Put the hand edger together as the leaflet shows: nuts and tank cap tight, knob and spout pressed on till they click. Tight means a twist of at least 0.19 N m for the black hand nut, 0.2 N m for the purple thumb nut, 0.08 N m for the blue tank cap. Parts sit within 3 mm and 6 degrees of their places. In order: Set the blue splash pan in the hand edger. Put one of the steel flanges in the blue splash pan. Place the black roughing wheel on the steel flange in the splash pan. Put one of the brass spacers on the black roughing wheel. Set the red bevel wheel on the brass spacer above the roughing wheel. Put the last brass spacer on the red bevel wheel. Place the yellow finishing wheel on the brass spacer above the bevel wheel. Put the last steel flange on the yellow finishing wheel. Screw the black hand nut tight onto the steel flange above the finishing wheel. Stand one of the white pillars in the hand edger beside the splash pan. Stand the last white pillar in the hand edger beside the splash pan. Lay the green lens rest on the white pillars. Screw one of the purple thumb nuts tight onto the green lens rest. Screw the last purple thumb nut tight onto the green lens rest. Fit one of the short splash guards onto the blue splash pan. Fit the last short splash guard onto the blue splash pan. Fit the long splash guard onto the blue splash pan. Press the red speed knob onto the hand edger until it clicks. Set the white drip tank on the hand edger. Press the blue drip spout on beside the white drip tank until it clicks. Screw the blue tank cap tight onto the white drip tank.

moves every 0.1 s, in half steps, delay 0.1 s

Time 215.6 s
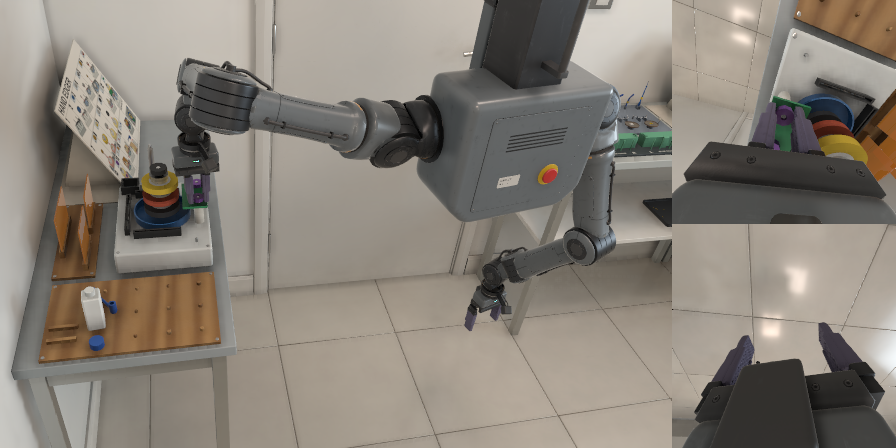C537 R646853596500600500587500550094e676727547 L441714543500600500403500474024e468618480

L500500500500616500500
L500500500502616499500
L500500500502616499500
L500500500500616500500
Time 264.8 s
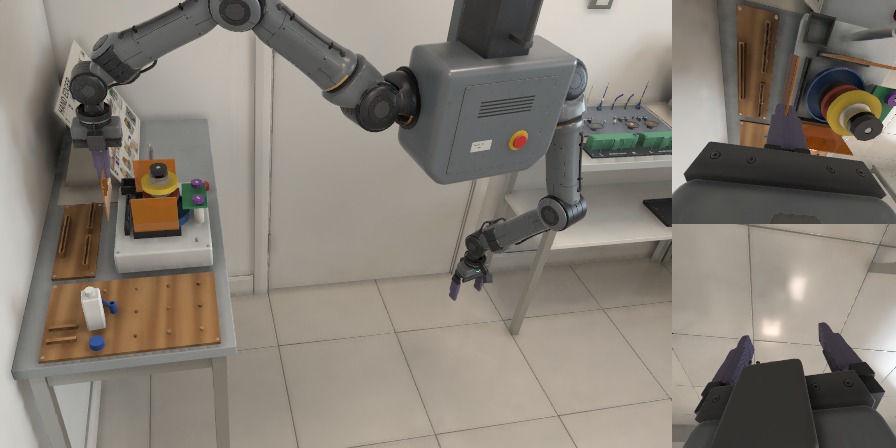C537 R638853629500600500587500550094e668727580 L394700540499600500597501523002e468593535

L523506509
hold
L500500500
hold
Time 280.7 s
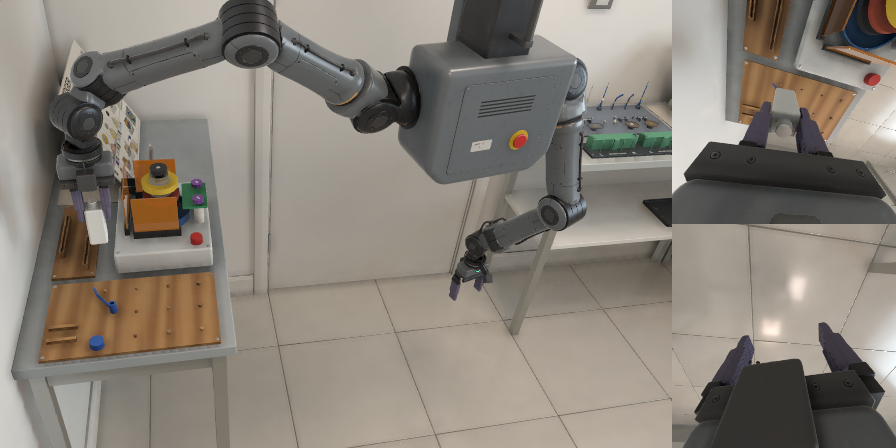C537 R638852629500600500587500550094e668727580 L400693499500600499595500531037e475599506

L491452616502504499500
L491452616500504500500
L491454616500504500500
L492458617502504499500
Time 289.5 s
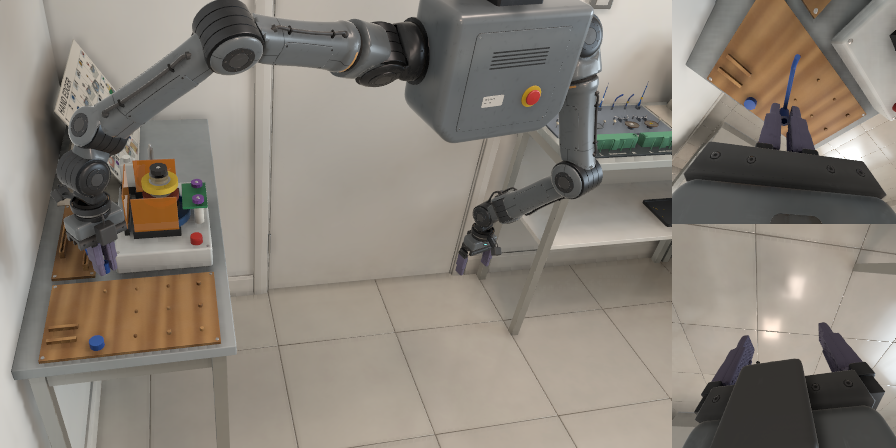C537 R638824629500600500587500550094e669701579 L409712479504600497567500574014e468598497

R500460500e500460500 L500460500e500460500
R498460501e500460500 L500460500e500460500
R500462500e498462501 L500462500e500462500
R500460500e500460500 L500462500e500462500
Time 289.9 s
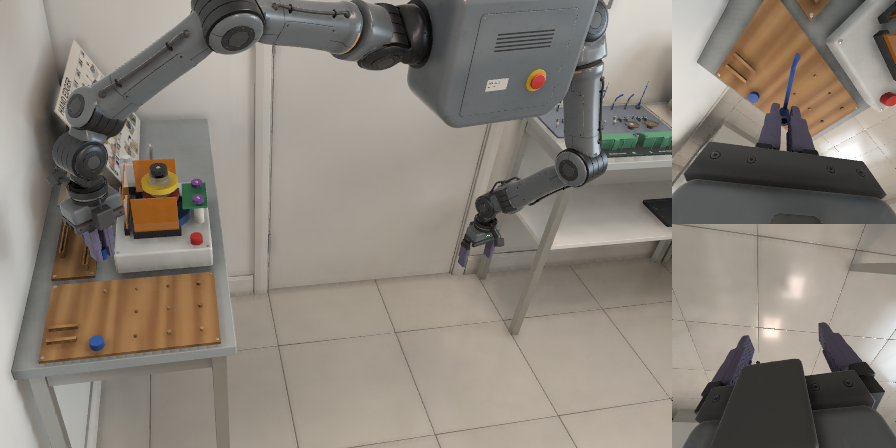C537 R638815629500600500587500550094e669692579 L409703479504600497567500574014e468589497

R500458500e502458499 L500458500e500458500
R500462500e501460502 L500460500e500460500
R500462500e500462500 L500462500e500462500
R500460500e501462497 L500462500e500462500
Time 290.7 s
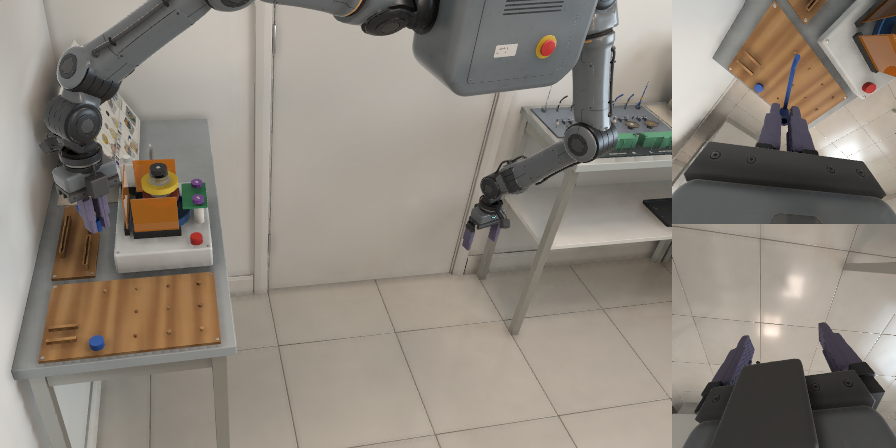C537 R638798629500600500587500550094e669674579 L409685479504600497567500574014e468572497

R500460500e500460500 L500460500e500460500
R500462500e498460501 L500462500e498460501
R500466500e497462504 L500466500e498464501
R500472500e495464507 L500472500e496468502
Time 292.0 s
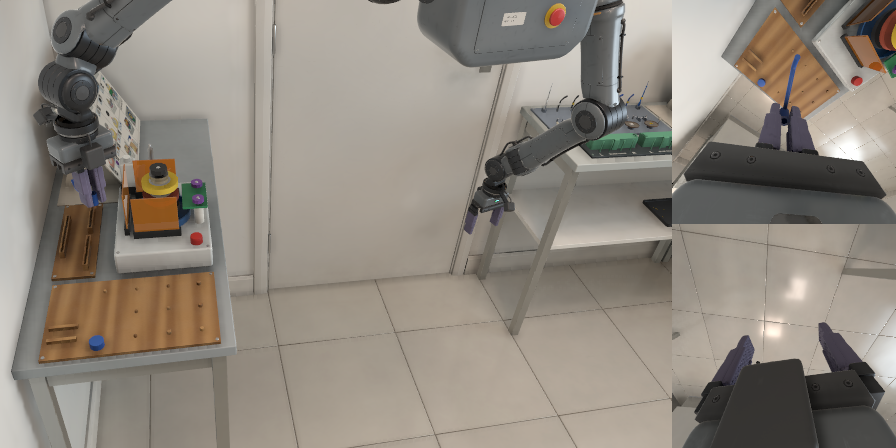C537 R635783629495600502585504553094e669659579 L409672480504600496568500573014e468557497

R395430507515468546500 L524504576502526499500
R383420509518464552500 L533516602502534499500
R380416509516464552460 L541522616501540502500
R379414507517462554462 L544528622501542502500e496494509
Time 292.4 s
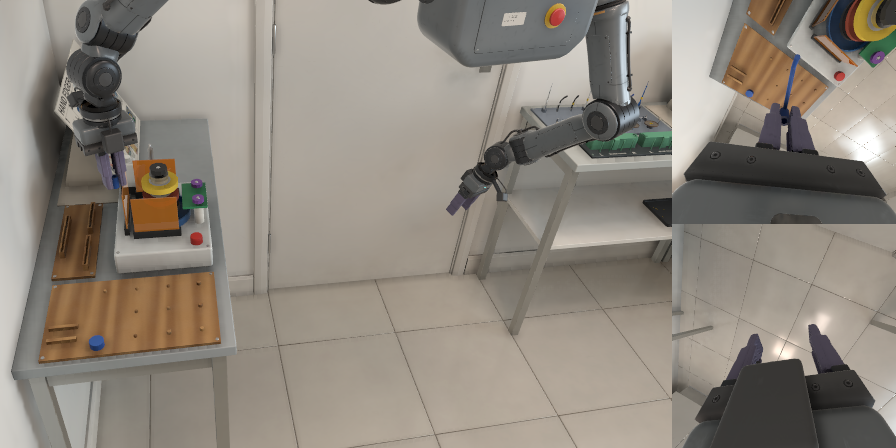C537 R611767630460591508564522573060e673657575 L415673498503600496582500557014e469552498

R379412507517462554500 L544530619502542499500e489508510
R380412504517462554500 L548530617502542499500e482516516
R382410503517462554500 L549530614502542499500e480520517
R384410502517462554500 L552532613502542499500e476528519
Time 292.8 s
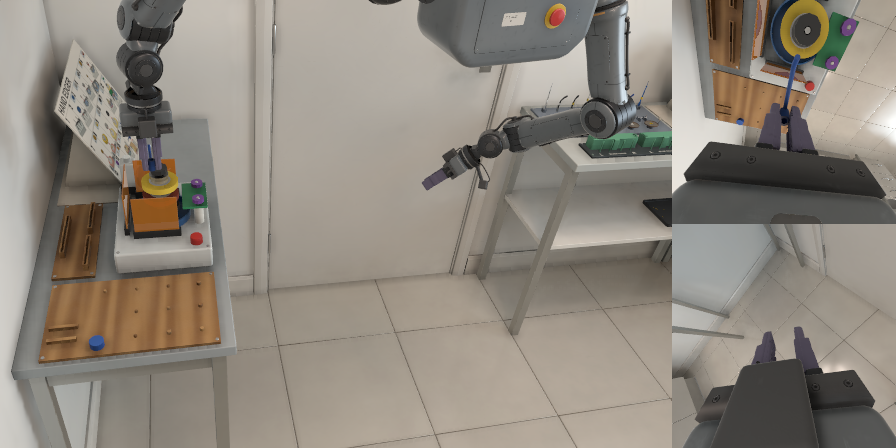C537 R585748631426567502529530591029e674658579 L425680524501600496596500527014e467553501

R385410500517462554500 L558532610503540501500e474534523
R386408501517462554500 L560530606503540501500e473540526
R387410500517462554500 L564530604502542499500e472548528
R391418494516464552500 L566532601502542499500e470558534
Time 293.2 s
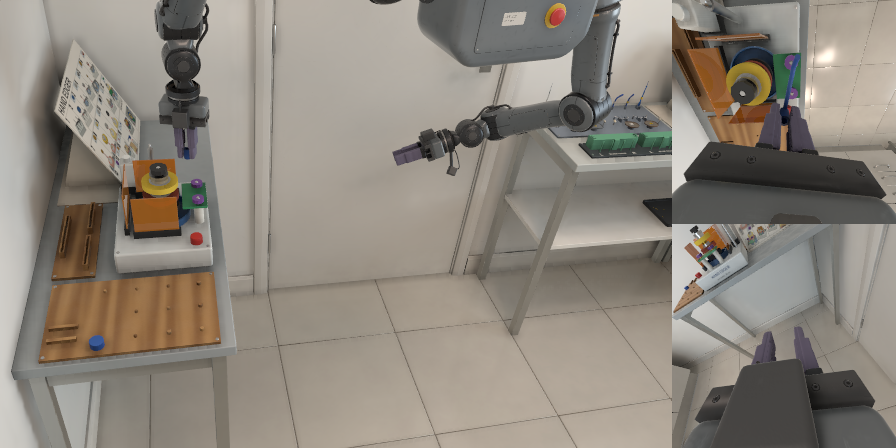C537 R559728631407534484491521597029e666662594 L438687548500600497600500495014e461560506

R391426487514466549500 L572532598500542500500e471568535
R394444479512470541500e395490593 L575530596500542500500e472574542
R400462473510478531500 L581530593502542499500
R421480474507488517500 L583530590502542499500
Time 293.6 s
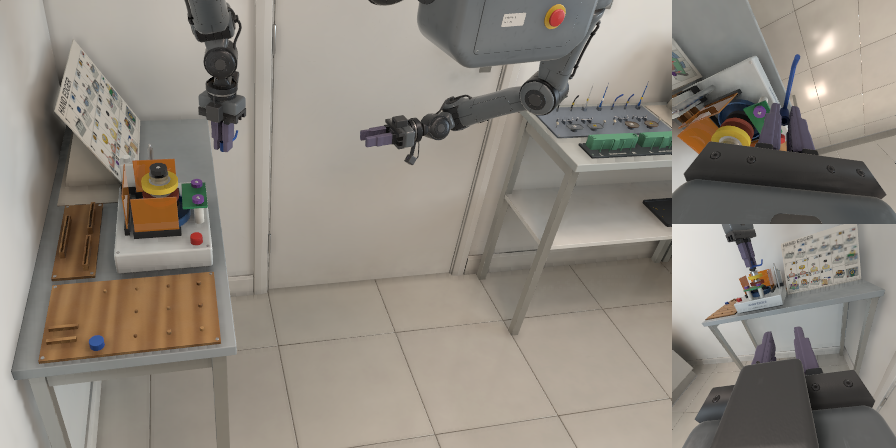C537 R536713627407504463463503593029e646663614 L455694570500600498593500463014e455575514

R445494477 L588534585502542499500
R473500487500498500500 L594534584502540499500
L596532583500540500500
L596530583500542500500
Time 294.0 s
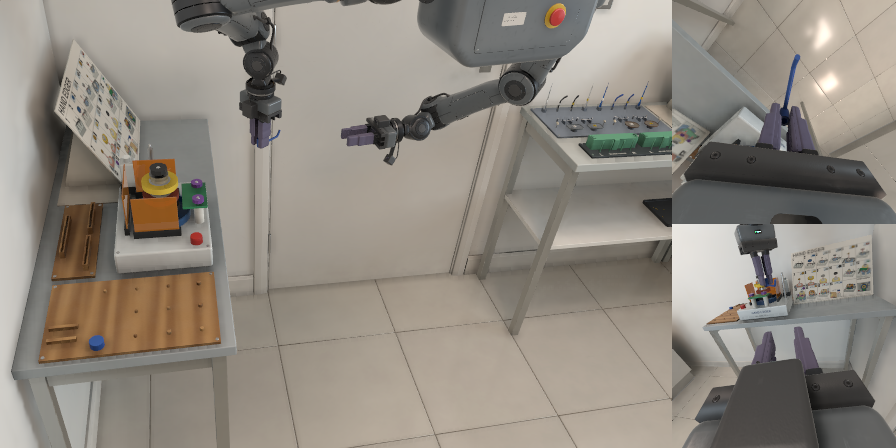C537 R525712623409500459459499591029e633660620 L475702590500600499576500435014e451595527

L598530580502542499500
L598530575502540499500e527578599
L594530571500538500500e529560602
L574522559500530500500e524536589
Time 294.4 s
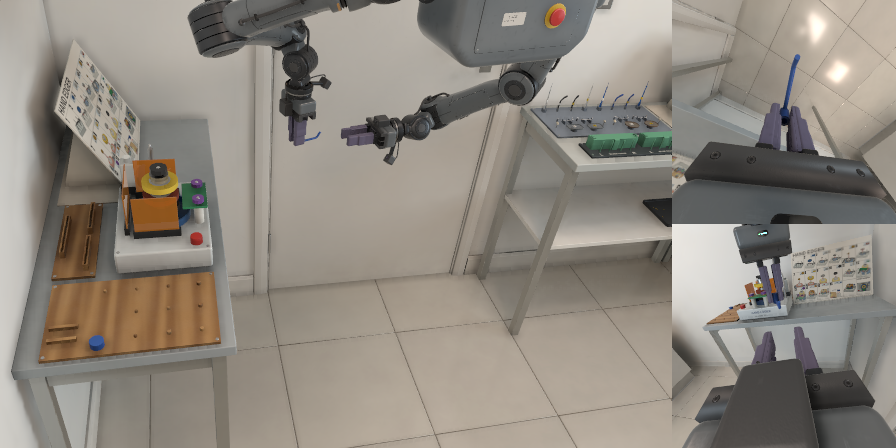C537 R525712623409500460460499591029e633660620 L496708607500600500552500414014e455614548

L550514539502522499500e516512564
L524508517
L506502503500502500500
hold
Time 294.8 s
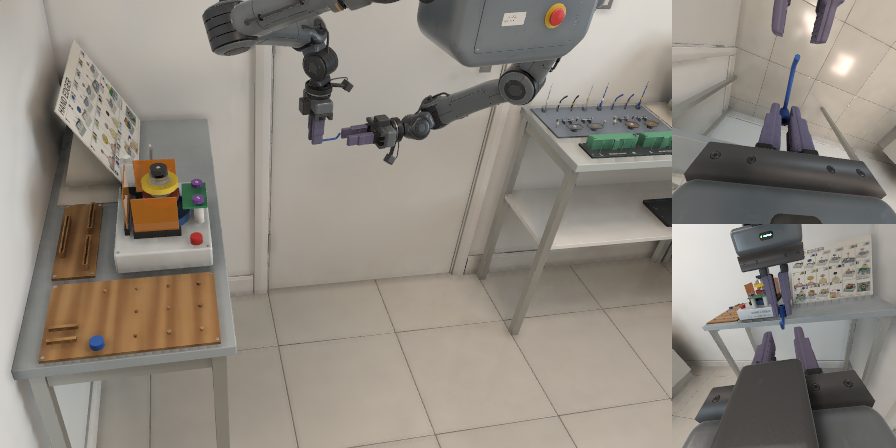C537 R525712624409500460460499591029e633660620 L506711615500600500540500408014e459619562

hold
R479498491
R460498480500502500500
R452498478
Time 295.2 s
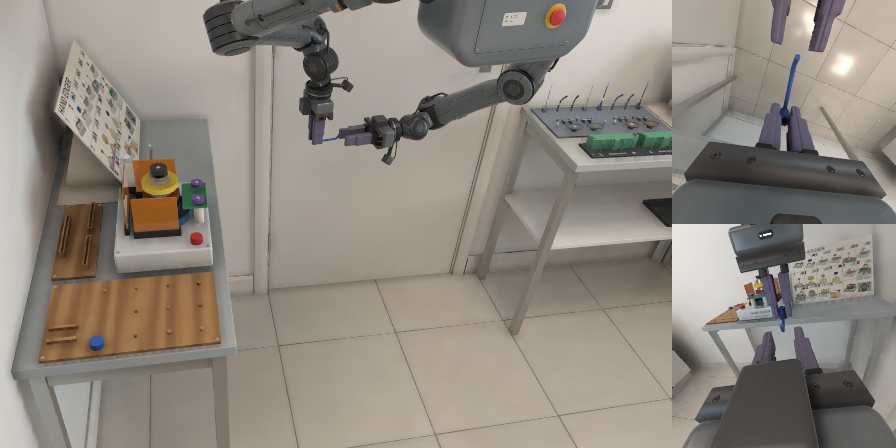C537 R521711622408500460460499592029e630660619 L506711615500600500540500408014e459619563

R458500479
R476500488
hold
hold
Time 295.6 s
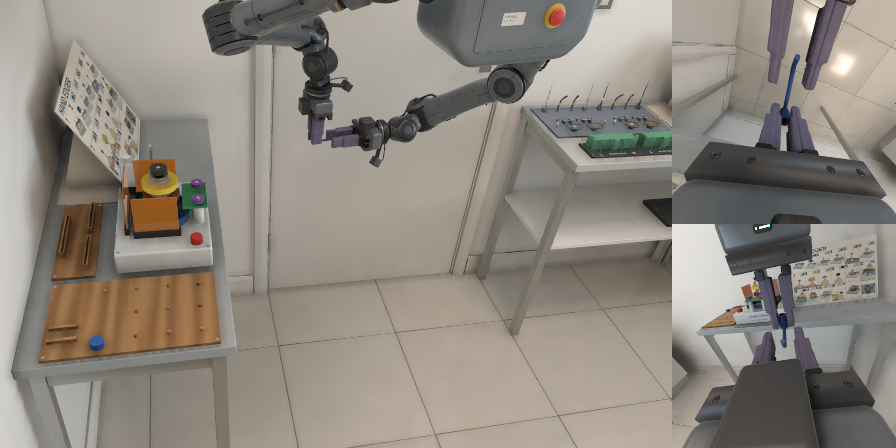C537 R515711619408500460460499592029e625659619 L505711614500600500540500408014e459619562

R501500502499500498471
hold
hold
hold
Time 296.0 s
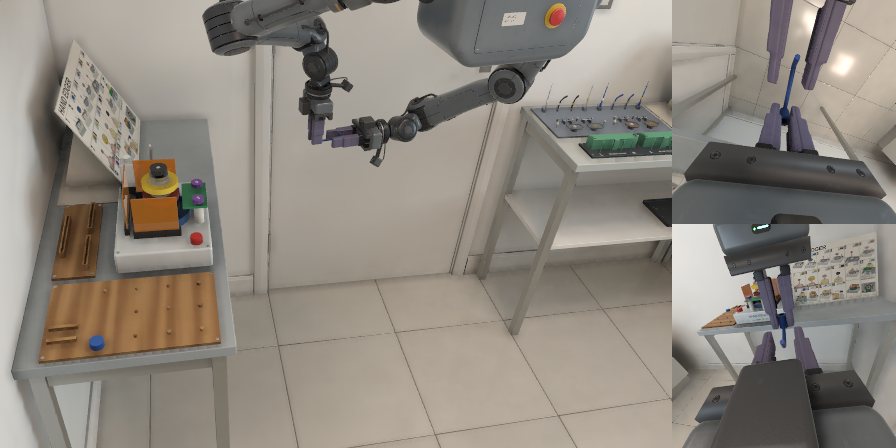C537 R515711619408500460460500592029e626659619 L506711614500600500540500408014e459619562

hold
hold
hold
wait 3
R500500500501500502510
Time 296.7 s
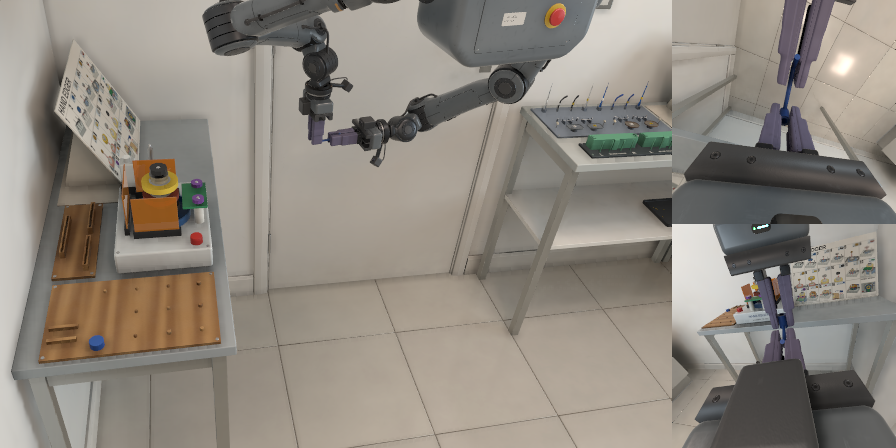C537 R515711619408500460460500592008e626659619 L506711614500600500540500408014e459619562

R500500500501500502506
hold
hold
R503500501
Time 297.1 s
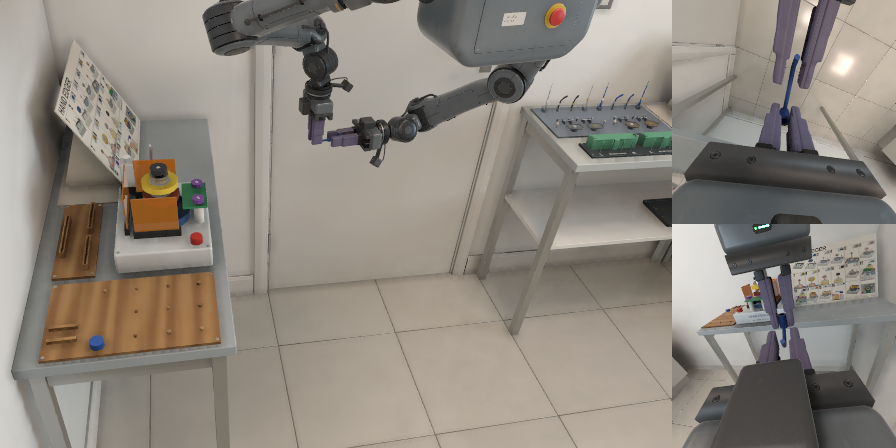C537 R515711619408500460460499592017e625659619 L506711614500600500540500408014e459619562

R506500503
R509500504499500498485
hold
hold
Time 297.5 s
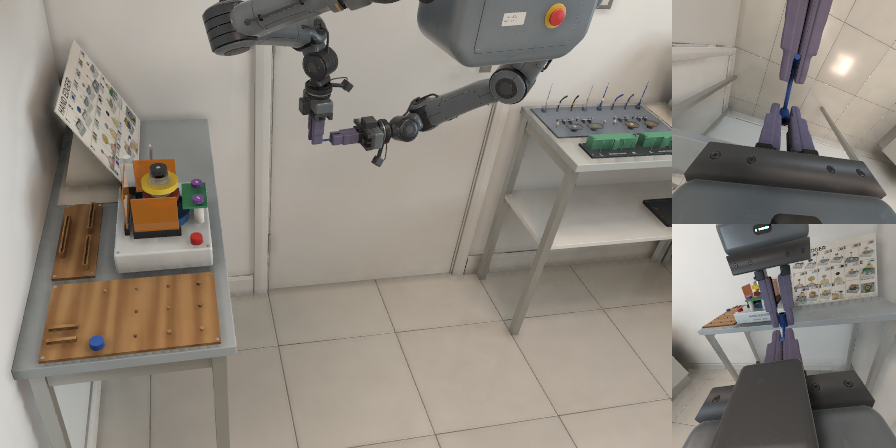C537 R516711619408500460460500592005e627659619 L506711615500600500540500408014e459619562

hold
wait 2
L500500500500500500540
L500500500500500500540
L500500500500500500540
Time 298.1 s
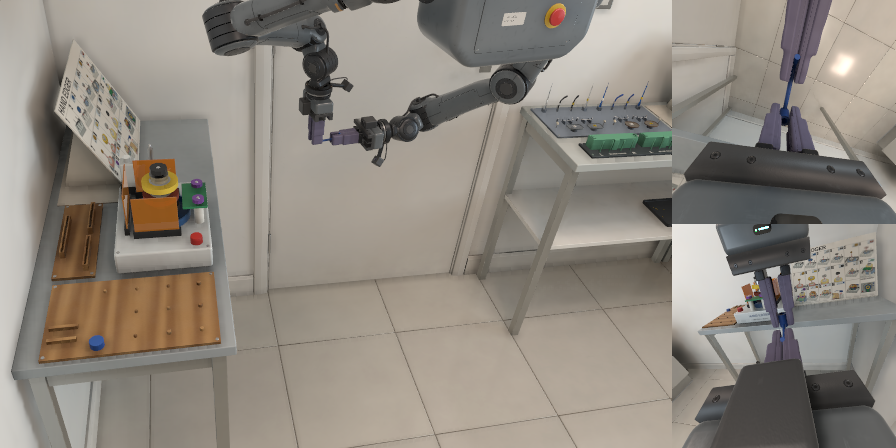C537 R516711619408500460460500592005e627659619 L506711615500600500540500408014e459619562

L500500500500500500540
L500500500500500500527
hold
hold
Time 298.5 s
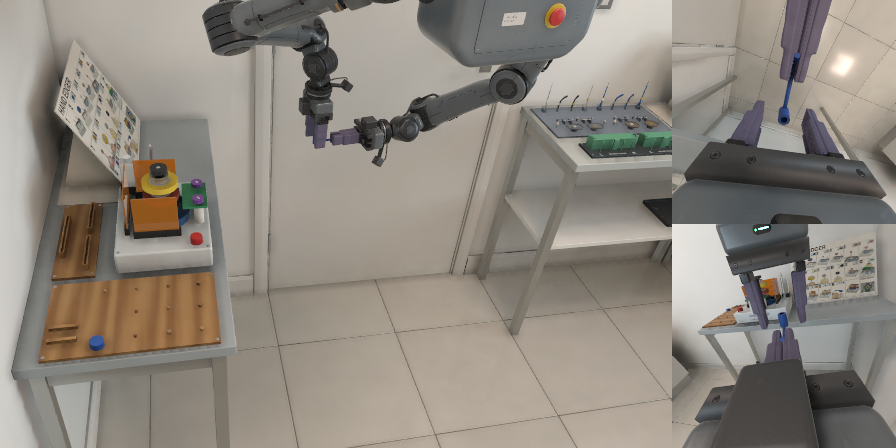C537 R517711619408500460460500592005e627659619 L506711614500600500540500408054e459619562

hold
R500500500523500510500
R500500500561500527500 L500504500
R501500502585500537500 L500508500
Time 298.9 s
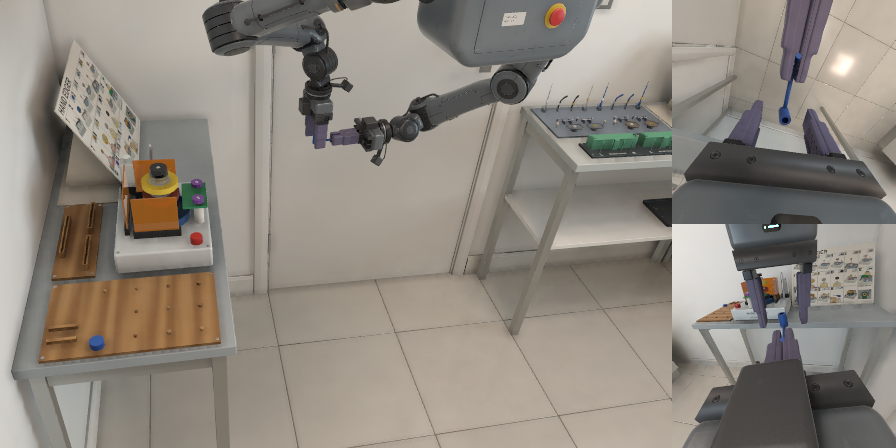C537 R516711619408500460461484591005e627659619 L506711614500600500540500408058e459619562

R500500500591500540500 L500508500
R500500500593500539500 L500508500
R500500500593500539500 L500508500
R500500500591500540500 L502508499
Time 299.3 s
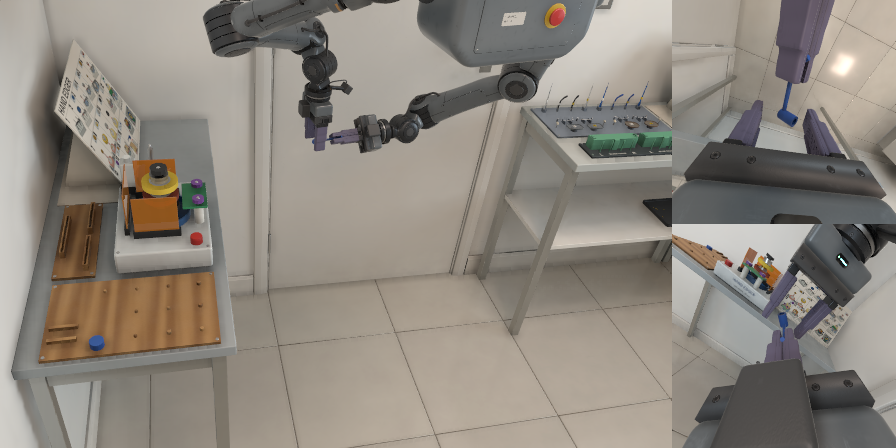C537 R516711619408500460476420555005e632659622 L505713614500600500540500408058e459620562

R500500500593500539500 L500506500
R500500500593500539500e514496513 L498504501
R500500500591500540500
R500500500591500540500 L500502500
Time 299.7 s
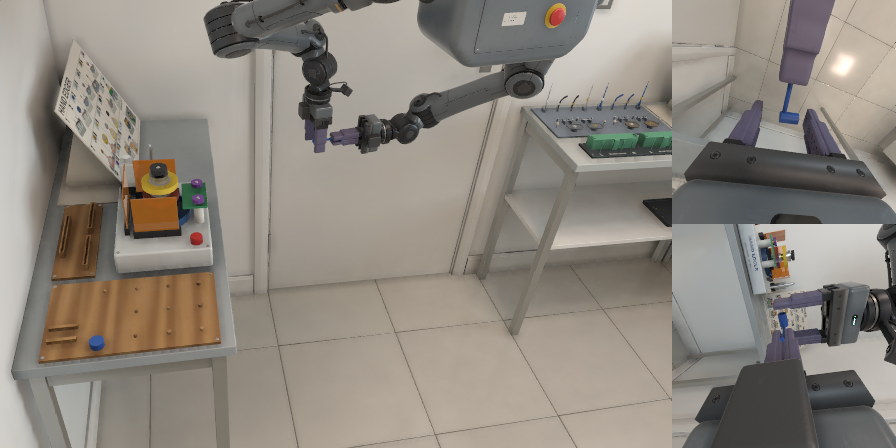C537 R517711619408500460505401487005e635658626 L506714614500600500540500408058e460620562

R501498502593500539500
R500500500593500539500
R500500500591500540500
R500500500592500542500 L500498500500500500478
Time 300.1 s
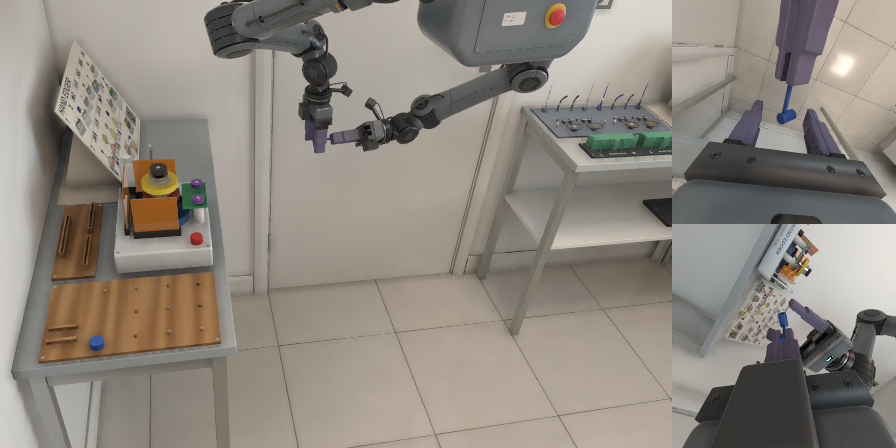C537 R517711619408501460531439427005e637656631 L506715615500600500540500408058e460621562

R500500500593500539500
R500500500572500530500 L500500500
R500500500532500515500
hold
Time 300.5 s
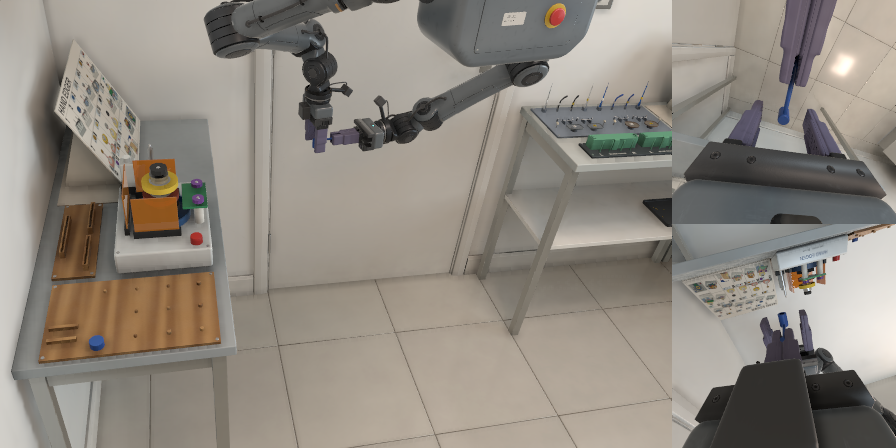C537 R517711619408500460540499408005e637654635 L506715615500600500540500408056e460621562

hold
hold
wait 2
L499500503501500502500
L499502503500502504464
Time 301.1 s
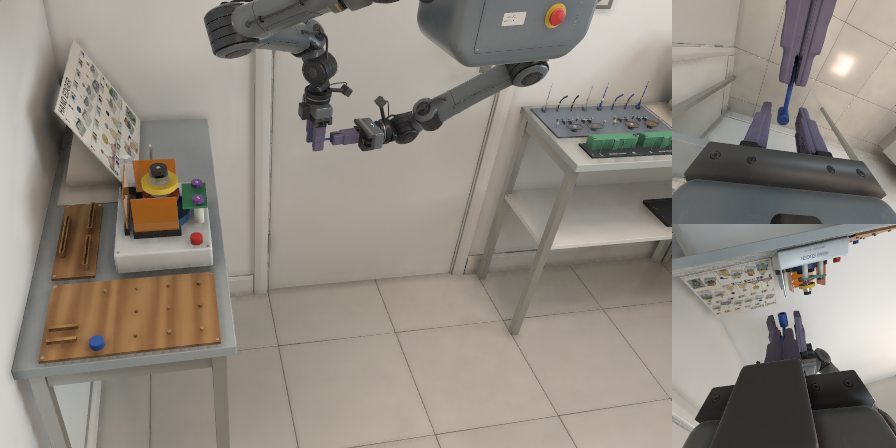C537 R516711619408500460540500408005e637654635 L506715614500600500540500408036e460621562

hold
L501500502
hold
hold
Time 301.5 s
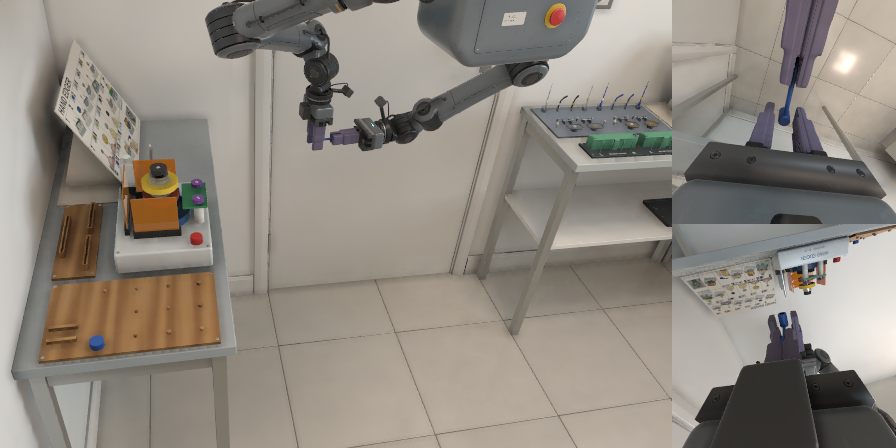C537 R517711619408500460540500408005e637654635 L506715615498600500539501408021e460621563

hold
hold
hold
R500500500500500500525
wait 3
